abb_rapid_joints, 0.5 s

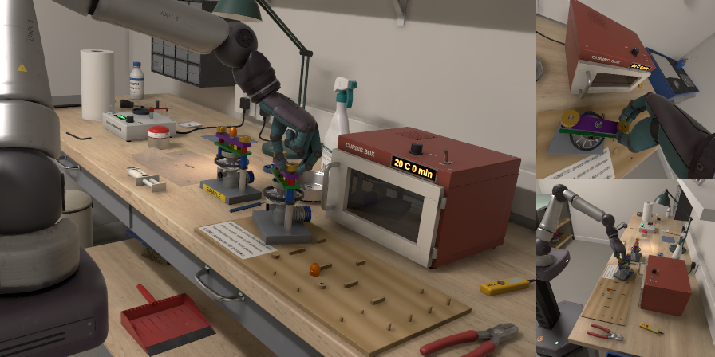R joints -72 40 -77 101 15 43 43, 548 60 163, 1 1 -100, 72 -70 0, 17, tips 15 31 124, 24 63 125, 7 63 125, -10 43 56, -22 42 51. Torso joints 666. Base. Camera -97 -702 456, 58 75 -31, 80 -59 7
MoveAbsJ [-71.6,39.6,-76.6,100.7,15.2,42.6,43.4], vmax, fine, tool0;
g_MoveTo 16.9;
Set_thumb [15.3,31.0,124.5];
Set_index [23.6,63.0,124.9];
Set_middle [6.8,62.9,125.0];
Set_ring [-9.9,42.9,56.0];
Set_little [-21.8,41.5,51.0];
Set_torso [666.0];
Set_base [0.0,0.0,0.0];

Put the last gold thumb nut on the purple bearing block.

MoveAbsJ [-61.9,59.8,-82.3,79.7,22.1,82.1,82.7], vmax, fine, tool0;
g_MoveTo 1.6;
Set_thumb [16.9,42.8,121.3];
Set_index [22.6,58.0,124.0];
Set_middle [6.5,58.2,123.7];
Set_ring [-10.1,43.2,55.8];
Set_little [-21.2,40.7,51.7];
